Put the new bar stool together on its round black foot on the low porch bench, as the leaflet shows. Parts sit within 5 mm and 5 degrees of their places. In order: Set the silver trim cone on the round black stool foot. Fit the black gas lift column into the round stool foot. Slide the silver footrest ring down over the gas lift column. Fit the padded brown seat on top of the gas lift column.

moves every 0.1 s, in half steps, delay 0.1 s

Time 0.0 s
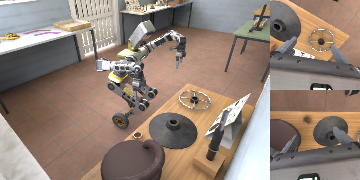C534 R501681500500600500546500589110e434635527 L589668586500600500546500589110e581624656

hold
Re499510496
Re500524488
Re500534484
R502502498
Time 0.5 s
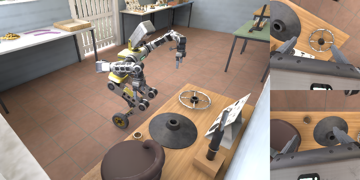C534 R501681500500600500546500589110e434637526 L589668586500600500546500589110e581624656

R507512493498496498500
R517528482497488495500
R531550470495480493500
R540566462491474491500
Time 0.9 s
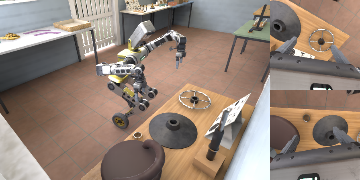C534 R503685497503600498541501591110e435642524 L589668586500600500546500589110e581625656

R543570458488472488500
R543568458485472490500
R540568460485470492500
R538566461483470493500
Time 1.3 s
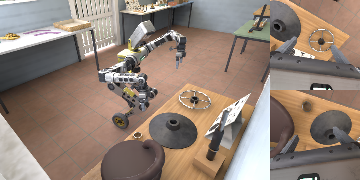C534 R512701488511599491520507598110e439652519 L589668586500600500546500589110e581624656

R538562465481470493500
R535560469481472495500
R528556472482474499500
R526548478482476499500
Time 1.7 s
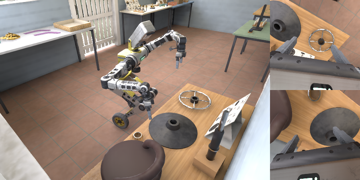C534 R520715480517597481499520598110e442663516 L589668586500600500546500589110e581624656

R521540483482478501500
R516536486481480503500
R516532490484480502500
R511528494483480504500
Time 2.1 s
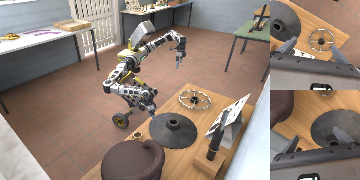C534 R524723477520594472484531594110e445672515 L589668586500600500546500589110e581625656

R507524497483482506500
R504520501485484506500
R501518506485484506500
R499516510483484508500
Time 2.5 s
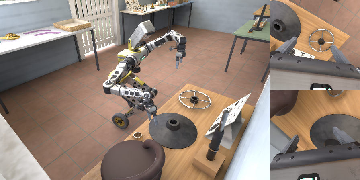C534 R526728476521591464470541586110e445674515 L589668586500600500546500589110e581625656

R494512513482482509500
R489512517482482513500
R485514520480480515500
R481520521477478519500
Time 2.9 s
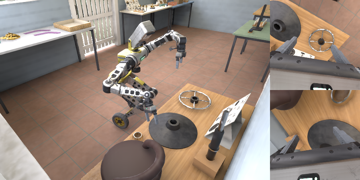C534 R524732479519586453453550573110e444672515 L589668586500600500546500589110e581625656

R479522519477478521500
R475524518478480523500
R469528520475480529500
R464534523475478533500
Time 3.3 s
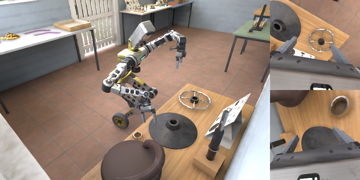C534 R520736483514581443436552557110e443671516 L589668586500600500546500589110e581625656

R460540524476478539500
R456542522475478543500
R454544521477480545500
R454542521481482548500
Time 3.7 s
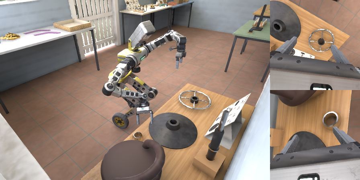C534 R510746489502570428412536532110e443679517 L589668586500600500546500589110e581625656

R454542521485486548500
R457538518487488545500
R468530513491492533500
R481518507495496519500
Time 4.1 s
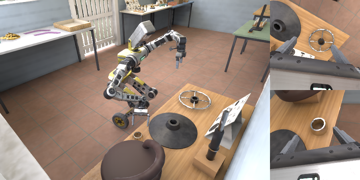C534 R501754493489560421402509520110e444690519 L589668586500600500546500589110e581625656

hold
R498502502500500502500
hold
R500500500
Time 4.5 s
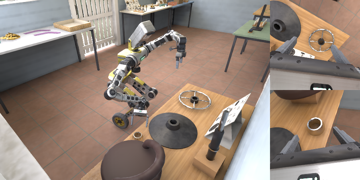C534 R499756494485557419402500518110e445693520 L589668586500600500546500589110e581625656

hold
L496502497498500502500
L491506493493502507500
L484510485488504514500
L475514478483506522500e516516513
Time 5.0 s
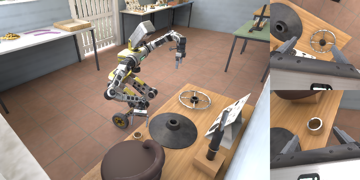C534 R499756494485557419402500518110e445693520 L587669585496600496547505588110e582625657

L466514473475506529500e520520517
L460510470471504534500e525528524
L456502467465504541500e528536528
L453490463459502546500e529538533
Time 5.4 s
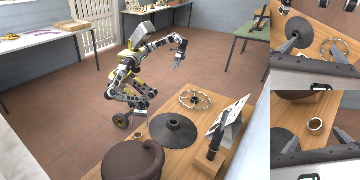C534 R499756494485557420402500518110e445693520 L581671579477595481547528584110e586630661

L455478463454496550500e533546539
L461462466453490554500e532554543
L474446470451484557500e529558549
L494434475450476561500e526564555
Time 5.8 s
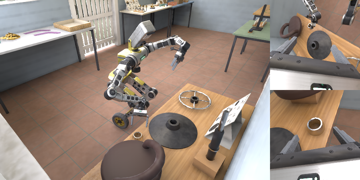C534 R499756494485557419402500518110e445692520 L570665571443564448522572566110e593640669

L519426483452468564500e522564558
L545424495456462564500e515564563
L572430507460454565500e510568566
L596444519468448566500e504568569
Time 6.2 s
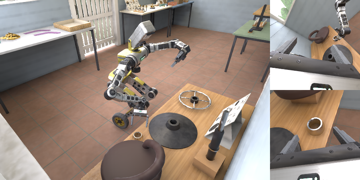C534 R499756494485557420402500518110e445693520 L576649568443512419468588535110e597653681

L616466534476444565500e497564570
L629494546485442562500e489560573
L631520558493442562500e483552572
L625548567501444561500
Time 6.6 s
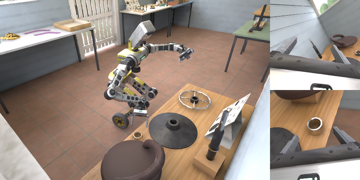C534 R499756494485557420402500518110e445693520 L599643574479481404426568502110e597667697

L614574576511446558500
L595594583518448555500e470528566
L572606588524454552500e466530564
L551618589529460549500e465524559
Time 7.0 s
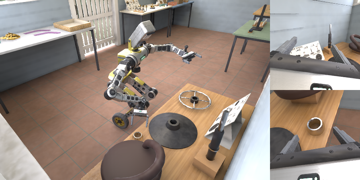C534 R499756494485557420402500518110e445693520 L625661593533493406410527467110e591675712

L529618587532466545500e466512553
L509612586534470544500e466506550
L493606584534476540500e469500542
L482596578533482535500e472496536
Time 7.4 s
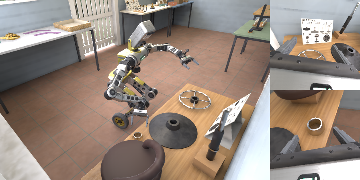C534 R499756494485557419402500518110e445692520 L631687613551530419414507449110e584679725

L473582569530486531500e475496531
L469568560526490526500e478494525
L472556552523492522500e483492518
L475542543520494517500e488494512
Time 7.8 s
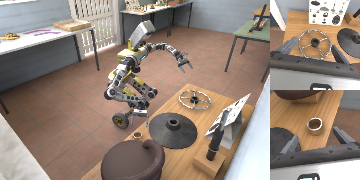C534 R499756494485557419402500518110e445692520 L625704628549557434419501441110e578678732

L479528529514496512500e490500511
L489516519509498507500
L495508507
hold
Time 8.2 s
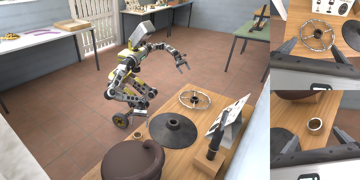C534 R499756494485557419402500518110e445692520 L621709634546567441421500439110e575677735

hold
R498508488
R496520473
R493534452500502502500
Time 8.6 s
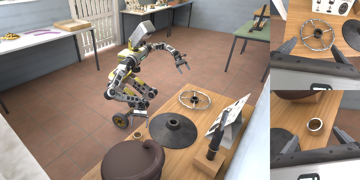C534 R498757492485557419402500518110e445692520 L621710634545567441421500439110e575677735

R489544438
R489542440
R491536450
R495526463
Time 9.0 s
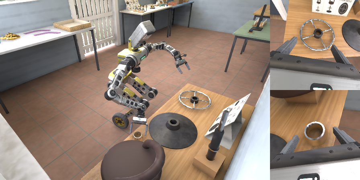C534 R496766480483557420402499520110e445694521 L621709634545567441421500439110e575677735

R496518475
R498508488
hold
hold
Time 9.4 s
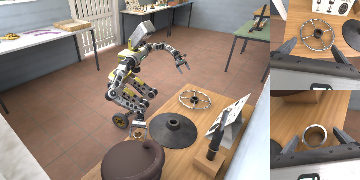C534 R495769475484557420402499519110e446695521 L621709634546567441421500439110e575677735

R500500500
R500500500500500500460
R500500500500500500460
R500500500500500500460
R500500500500500500490
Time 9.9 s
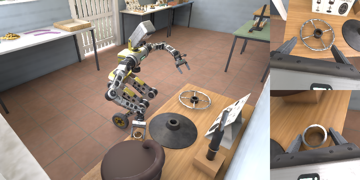C534 R495769475484557420402499519086e446695521 L621709634545567441421500439110e575677735

R500498500500500500490
R500486500500500500490
R500472500
R504456503500498500500
R511446508500496500500
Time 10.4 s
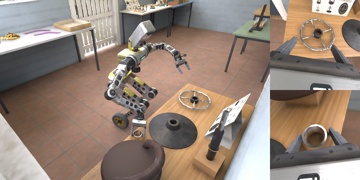C534 R495766475484557419402500519086e445693520 L621709634545567441421500439110e575677735

R522444513500492500500
R537450522500488500500
R552456530500482500500
R567462540500476500500
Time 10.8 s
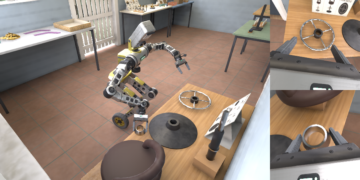C534 R500755478489557419401500513086e444686518 L621709634546567441421500439110e575677735

R580464548500472500500
R587464552500470500500
R591464554500468500500
R591462554500468500500
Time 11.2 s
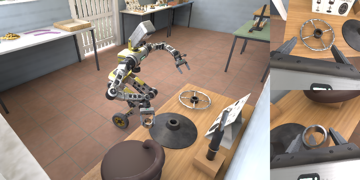C534 R520745490508558419401499490086e448691518 L621709634546567441421500439110e575677735

R591462554500468498500
R589462554500468498500
R587462556500468500500
R586462558500468500500
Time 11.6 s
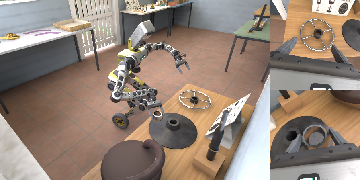C534 R537738500525558422405500469086e456698519 L621709634546567441421501439110e575677735

R579464554500470498500
R568470547500474498500
R548478533500482500500
R529486521500490500500
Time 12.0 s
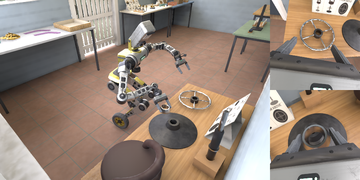C534 R556729513543558431415500447086e466703520 L621709634546567441421501439110e575677735

R513494510
R504500503500498500500
hold
hold
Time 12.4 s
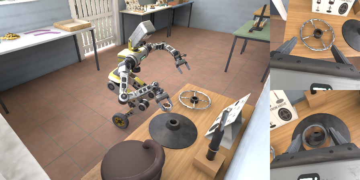C534 R559728515545558432417499444086e470704520 L621709634545567441421500439110e575677735

R506506489
R515514478
R530526460
R538536447
